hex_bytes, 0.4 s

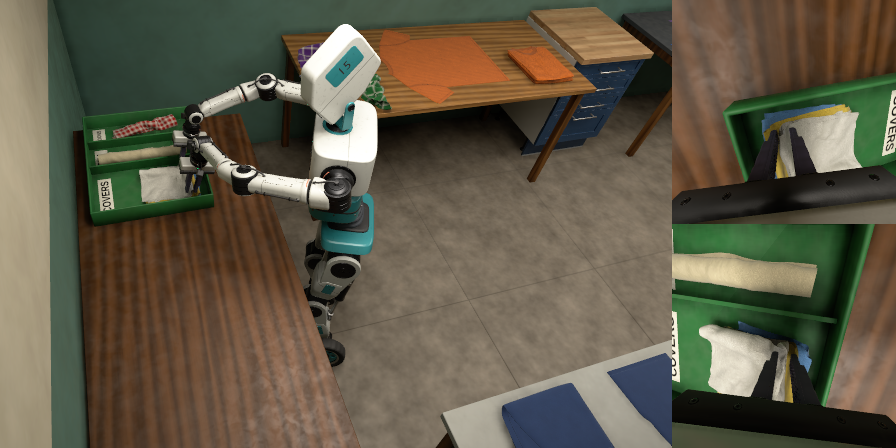R -432 1553 1627, -19 98 -10, 92 21 33, 22. L -386 1551 1502, -24 97 6, -92 -21 -33, 22. Base. Camera 1606, 9 74 66, 99 -12 0

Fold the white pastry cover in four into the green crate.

7F87D562871A7F7809C417C382C62D8E07F67DFC4E800800800
